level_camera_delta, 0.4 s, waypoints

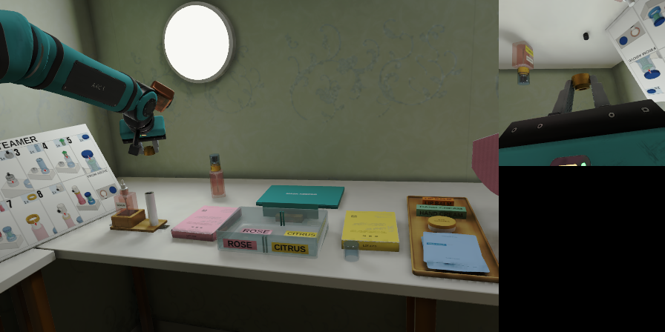R -304 209 1103, -13 67 73, -98 0 -17, 30. Camera 1168, -2 25 97, 100 9 0

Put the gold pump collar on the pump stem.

R440533434500520500470
